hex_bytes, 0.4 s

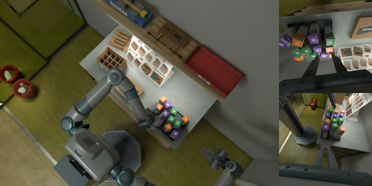R 352 1461 15, -44 82 37, 65 0 76, 16. L 67 1485 295, 37 81 45, -77 0 63, 53. Base. Camera 1723, -5 96 28, 100 5 0

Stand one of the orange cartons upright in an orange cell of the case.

807802802800800800E047A68E1A0F7D590B7BF965800800800
